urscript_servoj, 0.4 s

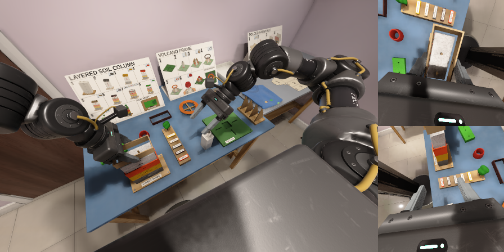R joints 83 65 -71 135 -57 23 -103, 377 -191 227, -5 71 -71, 100 7 1, 74. L joints 106 24 -87 136 -68 8 -59, 370 60 219, 2 -34 -94, -100 -8 1, 58. Torso joints 686. Base. Head -25 52. Camera 118 -32 595, 56 -26 -79, -42 -91 0
servoj([1.4551, 1.1307, -1.2353, 2.3610, -0.9987, 0.3936, -1.7993]) # right
rq_move(84) # right
servoj([1.8472, 0.4254, -1.5119, 2.3779, -1.1930, 0.1323, -1.0267]) # left
rq_move(120) # left
set_torso([0.686])
set_base([0.000, 0.000, 0.0000])
set_head([-0.4284, 0.9062])

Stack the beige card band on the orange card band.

servoj([1.4558, 1.1296, -1.2351, 2.3597, -0.9994, 0.3945, -1.7992]) # right
servoj([1.7560, 0.4103, -1.5744, 2.3766, -1.1905, 0.0073, -1.0700]) # left
rq_move(127) # left
set_base([0.000, 0.000, 0.0001])
